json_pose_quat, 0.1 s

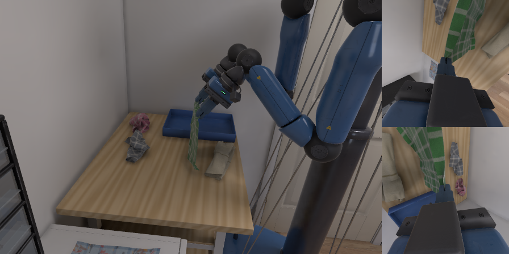R 421 -111 245, 57 2 -82, 82 0 57, 2. L 423 61 257, 58 -3 -81, -81 0 -58, 2. Base. Camera 480 828 583, -3 -90 -44, -100 0 6
{"right": {"position": [0.421, -0.111, 0.245], "rotation": [0.205, 0.673, 0.675, 0.221], "gripper": 0.002}, "left": {"position": [0.423, 0.061, 0.257], "rotation": [0.206, -0.671, 0.675, -0.227], "gripper": 0.002}, "base": [0.000, 0.000, 0.000]}

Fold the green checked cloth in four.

{"right": {"position": [0.415, -0.111, 0.231], "rotation": [0.201, 0.676, 0.675, 0.215], "gripper": 0.004}, "left": {"position": [0.418, 0.062, 0.244], "rotation": [0.208, -0.674, 0.676, -0.210], "gripper": 0.004}}
